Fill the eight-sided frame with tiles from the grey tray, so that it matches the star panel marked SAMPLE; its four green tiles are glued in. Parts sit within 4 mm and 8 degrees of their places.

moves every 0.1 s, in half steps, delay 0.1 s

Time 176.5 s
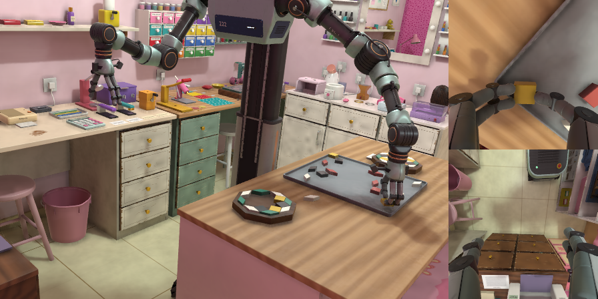C519 R392598646500600500580500440126t500425646i512574647m488574647e438564706 L645648575500600500501500600026t500524630i512481631m488481631e630540634

L413462481t500491496i500508497m500507497
L401482478500502500500
L392494473
L392498473500502500500
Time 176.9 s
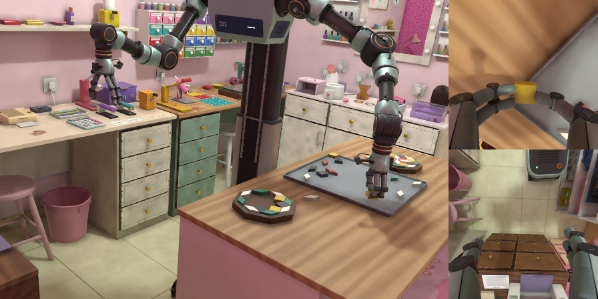C519 R392598646500600500580500440126t500425646i512574647m488574647e438564706 L627643570500600500502500600026t500524630i512481631m488481631e633533632

L392498473
L394496474499502502500
L404496476499502502500
L416498480500502500500
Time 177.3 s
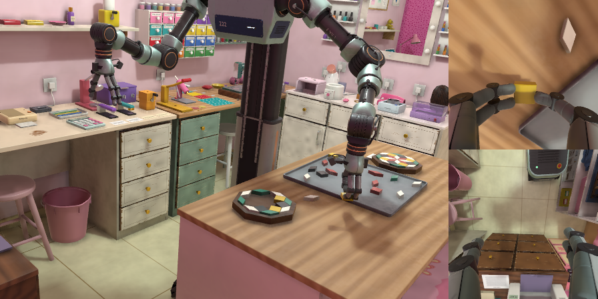C519 R392598646500600500580500440126t500425646i512574647m488574647e438564706 L604643563500600500503500600026t500524630i512481631m488481631e625544631

L444498488
L473496495
hold
hold
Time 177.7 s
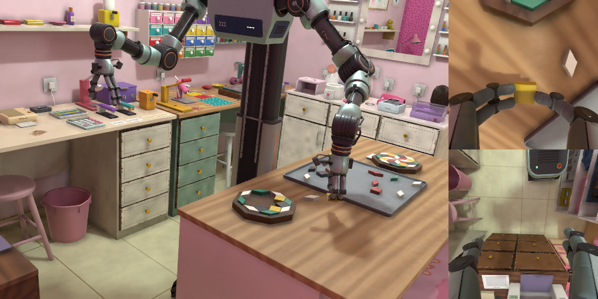C519 R392598646500600500580500440126t500425646i512574647m488574647e438564706 L594643561500600500503500600026t500524630i512481631m488481631e617551630

hold
Lt500490495
B502498495
B506490482
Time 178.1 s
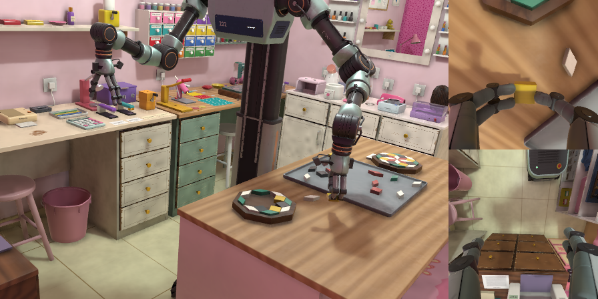C519 R392598646500600500580500440126t500425646i512574647m488574647e438564706 L595643561500600500504500600026t500524630i512481631m488481631e617551630

L496498502 B512479464
B517470449
B520465440
B520464439
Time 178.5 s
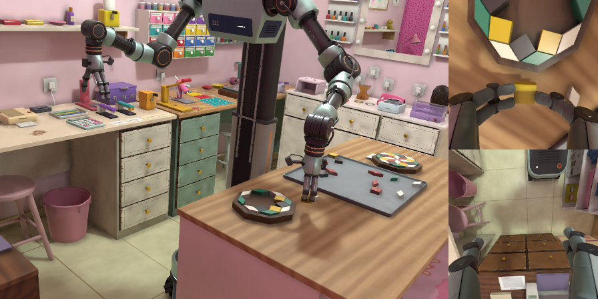C519 R375597664500600500573501431126t500425646i512574647m488574647e429564716 L566643555499600500515500599026t500524630i512481631m488481631e600552623

B518468446
B513477460
B506489479
hold
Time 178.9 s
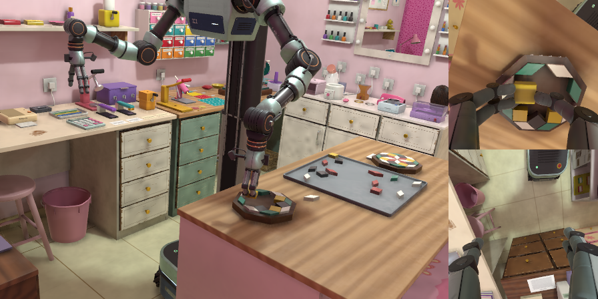C519 R353599690501600500562499422126t500425646i512574647m488574647e416564734 L527642555501600500529500596026t500524630i512481631m488481631e570551616

hold
hold
hold
hold
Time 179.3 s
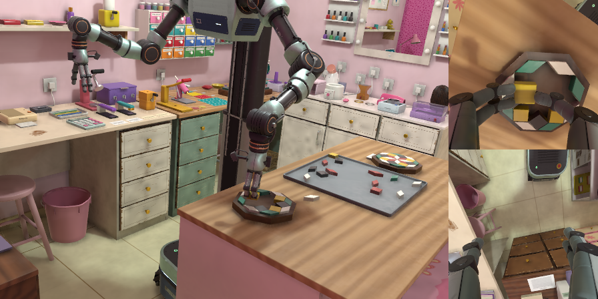C519 R357597689500600500562500422126t500425646i512574647m488574647e416564735 L530643554500600500529500596026t500524630i512481631m488481631e569551616

hold
hold
hold
hold
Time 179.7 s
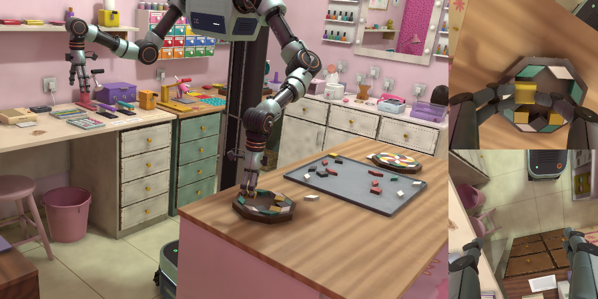C519 R354598690500600500562500422126t500425646i512574647m488574647e415564735 L528643555500600500529500596026t500524630i512481631m488481631e569552616

hold
L499512502500502500500
L495526504
L495520504
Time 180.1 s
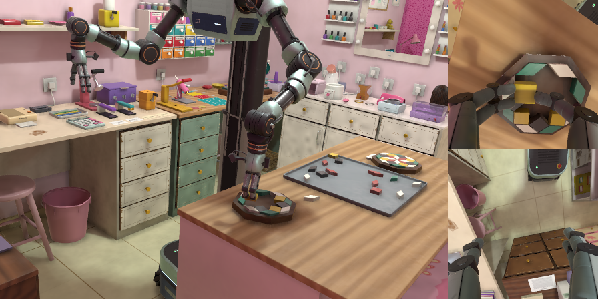C519 R355598689500600500562500422126t500425646i512574647m488574647e415564735 L529645555500600500530500595026t500524630i512481631m488481631e568552616

hold
hold
hold
hold
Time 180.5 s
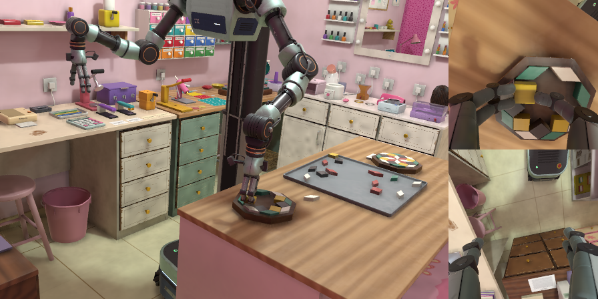C519 R355598689500600500562500422126t500425646i512574647m488574647e415564735 L529647555500600500530500595026t500524630i512481631m488481631e566554617

hold
L499496502
L500496500
hold
hold
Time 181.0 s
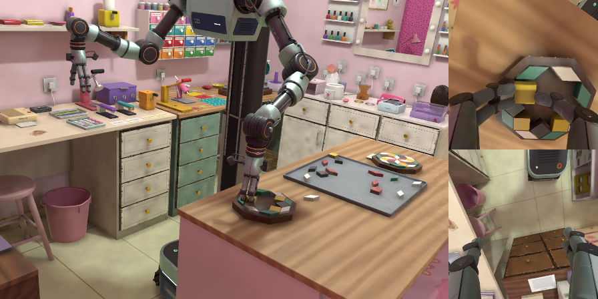C519 R355598689500600500562500422126t500425646i512574647m488574647e415564735 L528647554500600500530500595026t500524630i512481631m488481631e566554617

hold
L501500503
L501504503500502500500
L501512503
L501516503
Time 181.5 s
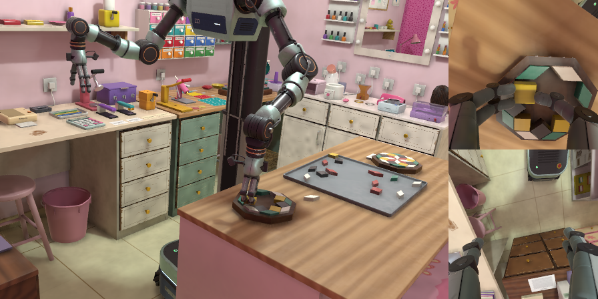C519 R355598689500600500562500422126t500425646i512574647m488574647e415564735 L529647554500600500530500595026t500524630i512481631m488481631e565555617

L498512503
L497502501
L497498501
hold
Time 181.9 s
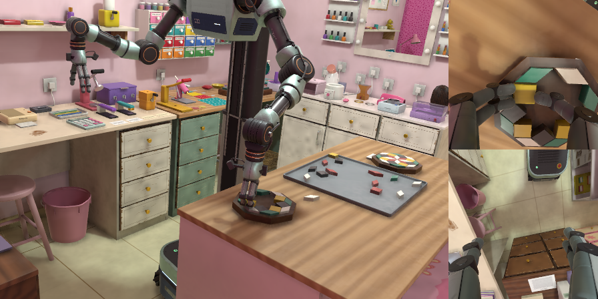C519 R355598689500600500562500422126t500425646i512574647m488574647e415564735 L528650554500600500531500595026t500524630i512481631m488481631e563556617

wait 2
L501498503t500495498i500504499m500503499
Lt500501500i500501500m500501500
L501498503t500502500i500498500m500498500
L501494503t500503500i500497500m500497500
L505474503500498500500t500506500i500492500m500492500
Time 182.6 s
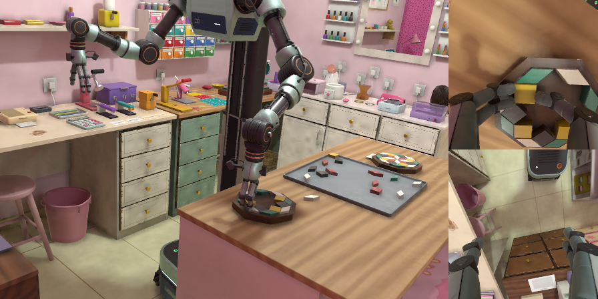C519 R355598689500600500562500422126t500425646i512574647m488574647e415564735 L528650554500600500531500595027t500525630i512481631m488481631e562557617

L515454502500496500500t500504500i500492500m500492500
L548456502500488500500t500502499i500494499
L583474502500480500500
L599488503499476502500
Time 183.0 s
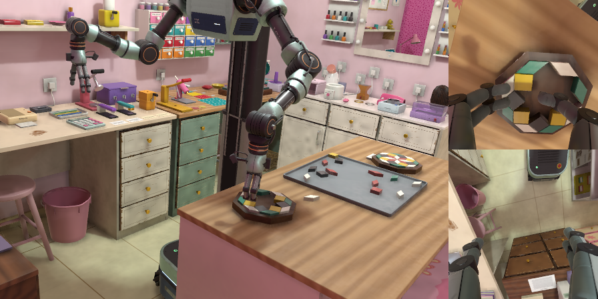C519 R355598689500600500562500422126t500425646i512574647m488574647e415564735 L533644554500600500527500596039t500530630i512473631m488473631e570551616

L605494502499474502500
L607496503500474500500
L604498503500474500500
L602498502500474500500t500499500
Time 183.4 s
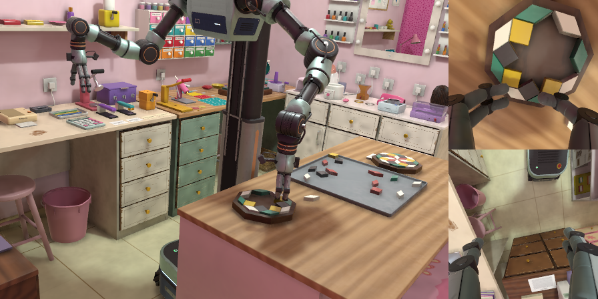C519 R355598689500600500562500422126t500425646i512574647m488574647e415564735 L554643554500600500508500600041t500530629i512472631m488472631e581538614

L602496502500474500500
L591496502500478500500
L571496504500484500500
L538496503
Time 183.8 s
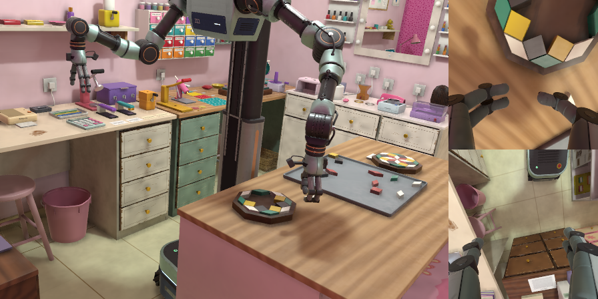C519 R355598689500600500562500422126t500425646i512574647m488574647e415564735 L575643555500600500490500600040t500529629i512472631m488472631e585531614

L515498502498496499500
L501498503
hold
hold
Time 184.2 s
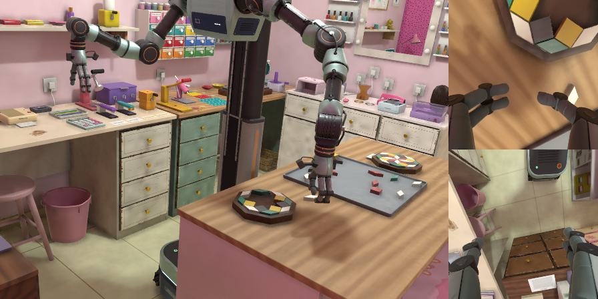C519 R355598689500600500562500422126t500425646i512574647m488574647e415564735 L580643555500600499486500599040t500529629i512472631m488472631e586530614

B502499504
B504497512
B507494522
B510492530
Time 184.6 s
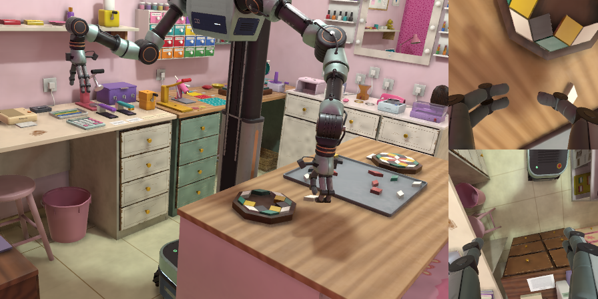C519 R355598687500600500563500423126t500425646i512574647m488574647e414564734 L582643556500600499484501599040t500529629i512472631m488472631e587530615

B514490539
B517488547
B519486554
B521485561
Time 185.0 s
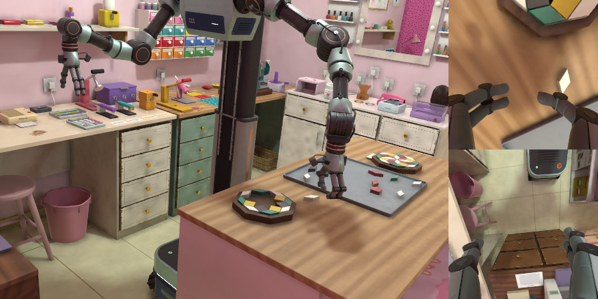C519 R352598670500600500571500430126t500425646i512574647m488574647e406564723 L592643565500600499474501596040t500529629i512472631m488472631e591530624

B523484568
B525483572
B527481576
B528481579
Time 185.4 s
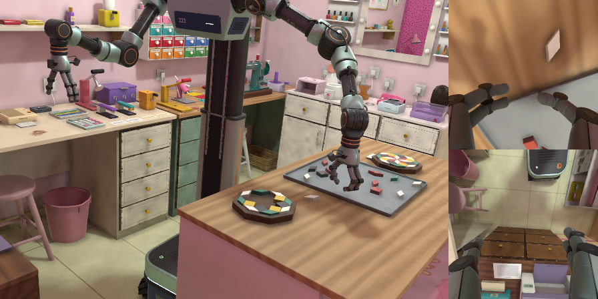C519 R353598640500600500584500445126t500425646i512574647m488574647e396564702 L609643583500600499455501589040t500529629i512472631m488472631e596530641

B529480583
B529480583
B529480583
B529481583
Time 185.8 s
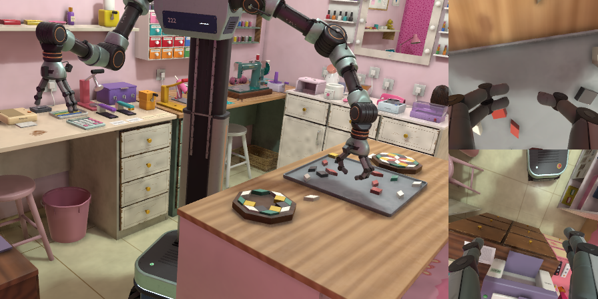C519 R362598603500600500594500467126t500425646i512574647m488574647e389564674 L624643610500600499435501576040t500529629i512472631m488472631e598530663

B529481582
B528481580
B526482575
B525483571
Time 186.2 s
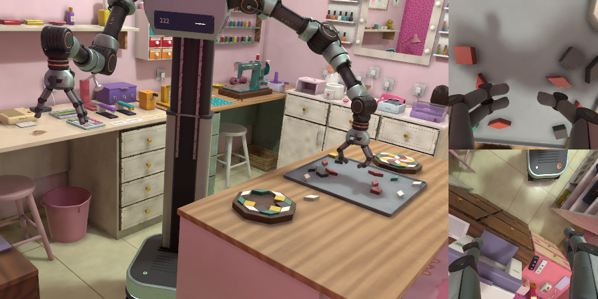C519 R380598570500600500600500490126t500425646i512574647m488574647e388564645 L632643639500600500419501559040t500529629i512472631m488472631e594530685

B523484565
B520485559
B517487552
B515489544
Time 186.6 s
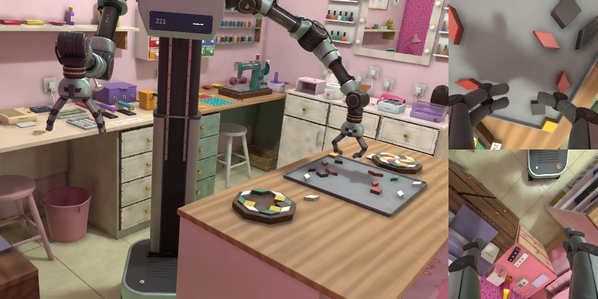C519 R400598547500600500599500510126t500425646i512574647m488574647e393564622 L634643664500600500409501541040t500529629i512472631m488472631e587530701

B513491537
B510493528
B506495518
B503497509
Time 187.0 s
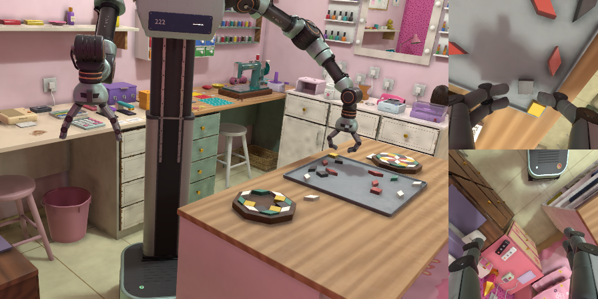C519 R413598536500600500598500521126t500425646i512574647m488574647e398564610 L632643678501600500405501531040t500529629i512472631m488472631e582530710

hold
hold
hold
hold
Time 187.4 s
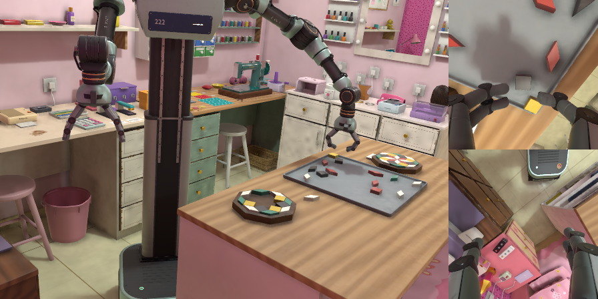C519 R415598534500600500597500523126t500425646i512574647m488574647e399564608 L632643681501600500404501529040t500529629i512472631m488472631e581530711

hold
hold
hold
hold
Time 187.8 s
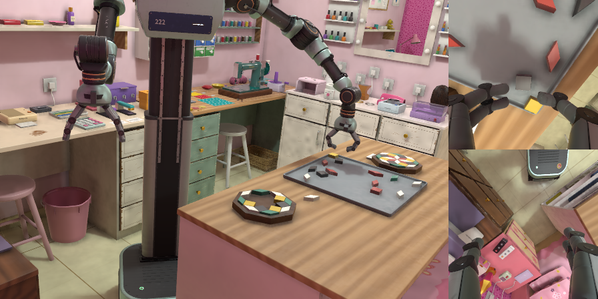C519 R415598534500600500597500523126t500425646i512574647m488574647e399564608 L632643680500600500404501529040t500529629i512472631m488472631e581530711

L498502503
L501526503
L501550503
L499554502
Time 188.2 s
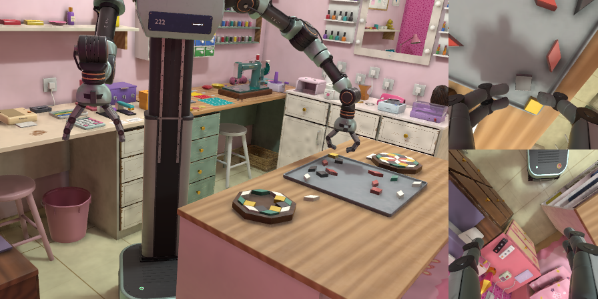C519 R415598534500600500597500523126t500425646i512574647m488574647e399564608 L632645681501600500404501529040t500529629i512472631m488472631e580534710

L497544501
L497524501
hold
hold
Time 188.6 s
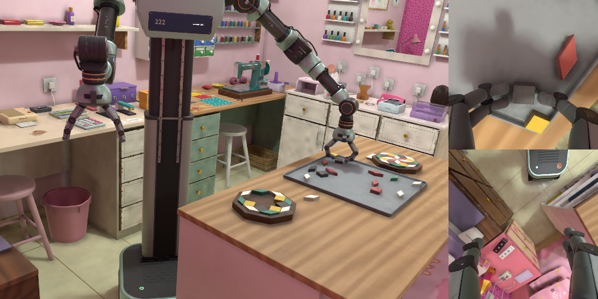C519 R415598534500600500597500523126t500425646i512574647m488574647e399564608 L632655681500600500404500529040t500529629i512472631m488472631e575545704

hold
hold
Lt500496500i500504500m500505499
Lt500495500i500505500
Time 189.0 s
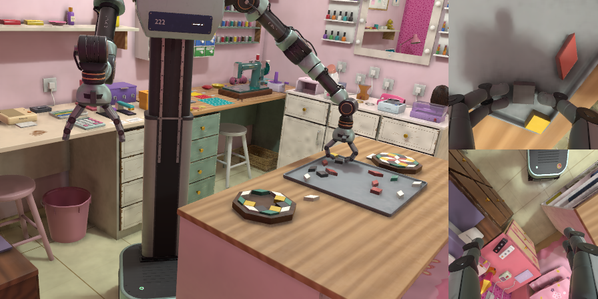C519 R415598534500600500597500523126t500425646i512574647m488574647e399564608 L632655681500600500404501529040t500529629i512472631m488472631e575545704

Li500505500m500505500
Lt500497500i500505500m500505500
Li500505500m500505500
Lt500498500i500505500m500505500
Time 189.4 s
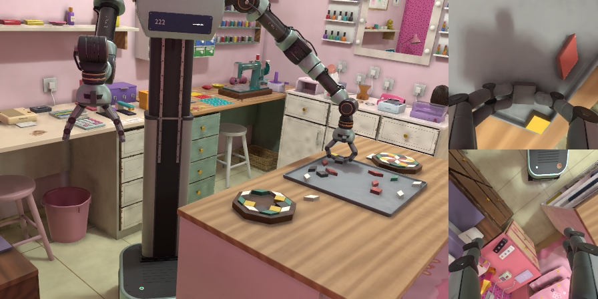C519 R415598534500600500597500523126t500425646i512574647m488574647e399564608 L632655681501600500404501529029t500524629i512477631m488477631e575545704

Lt500502500i500505500m500502500
Lt500499499i500501499m500501499
Lt500496497i500503498m500503498
L497498501t500492496i500504497m500505497
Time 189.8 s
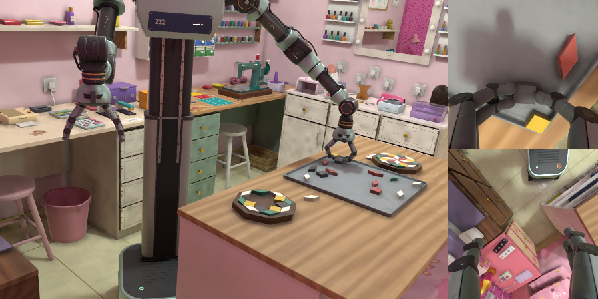C519 R415598534500600500597500523126t500425646i512574647m488574647e399564608 L632655681501600500404501529027t500525630i512481631m488480630e575545704

hold
Lt500491497i500507498m500507498
hold
L497496501
L499490502t500491496i500507497
L499464502
L495442497500502500500
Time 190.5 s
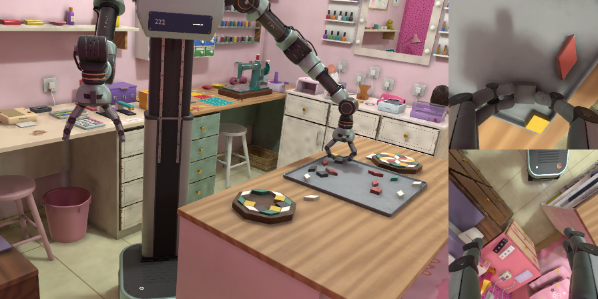C519 R415598534500600500597500523126t500425646i512574647m488574647e399564608 L632654680501600500404501530026t500524630i512480631m488480631e575545704

L471440470500508500500
L446456443500512500500
L430474423500516500500
L423490415499518502500
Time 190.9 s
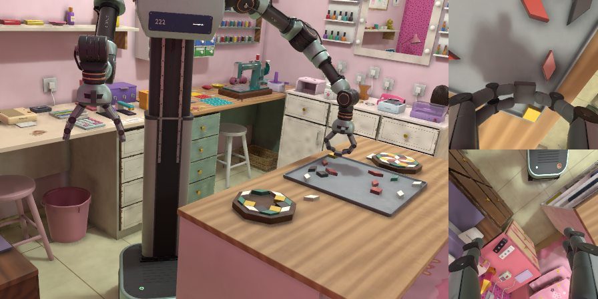C519 R415598534500600500597500523126t500425646i512574647m488574647e399564608 L627644674501600500406501534026t500524630i512480631m488480631e581531711

L423496412499518502500
L428498415500518500500
L427498417500518500500
L423498415499520502500
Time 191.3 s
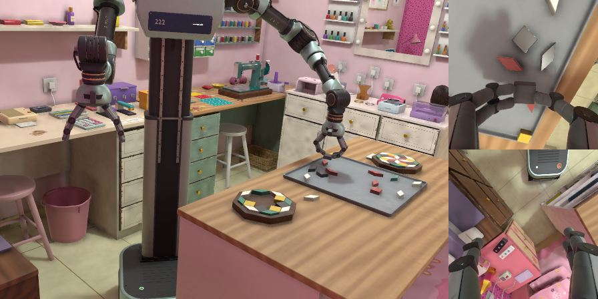C519 R415598534500600500597500523126t500425646i512574647m488574647e399564608 L612643656501600500411501546026t500524630i512480631m488480631e579536710

L425496413499520502500
L425496413500518500500
L425498416500518500500
L423498415500518500500
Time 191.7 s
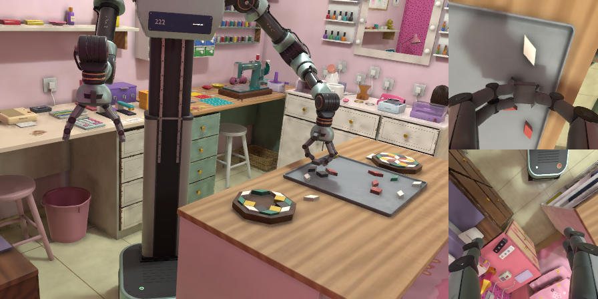C519 R415598534500600500597500523126t500425646i512574647m488574647e399564608 L597643637500600500419500558026t500524630i512480631m488480631e570550705

L425498416500518500500
L425498413500520500500
L426498414500520500500
L425498413500518500500
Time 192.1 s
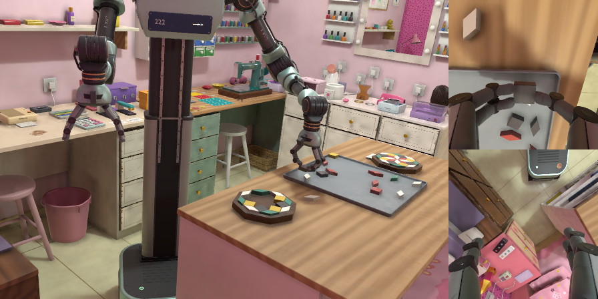C519 R415598534500600500597500523126t500425646i512574647m488574647e399564608 L581643618500600500428500569026t500524630i512480631m488480631e557565692

L423498415501518498500
L425498416501518498500
L425498413498520499500
L426498414498520499500
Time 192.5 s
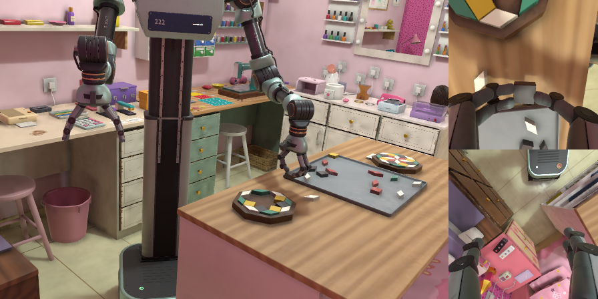C519 R414598534500600500597500523126t500425646i512574647m488574647e399564608 L566643599500600501438500578026t500524630i512480631m488480631e542573675

L427498417500518500500
L428498420500518500500
L441510432500514500500
L459520453500510500500
